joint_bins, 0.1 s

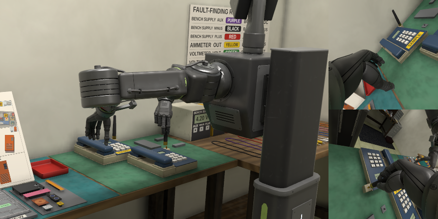R joints 86 29 -100 94 123 -66 -76, 427 -16 98, 0 0 -100, -64 77 0, 5, tips 12 29 105, 20 46 105, 5 47 105, -9 35 47, -18 35 43. L joints 104 86 -118 134 52 -53 52, 425 289 117, 0 0 -100, -99 17 0, 60, tips 12 -3 105, 17 -75 105, 4 -76 106, -11 -76 102, -22 -76 91. Torso joints 697. Base. Camera -717 1120 526, 70 -68 -21, -69 -72 5

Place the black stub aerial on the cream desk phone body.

127 128 128 127 128 128 127 0 128 128 128 128 128 128 128 128 128 128 128 128 128 128 128 128 128 128 128 128 128 128 191 128 128 128 128 128 128 128 128 128 128 128 128 128 128 128 128 128 128 128
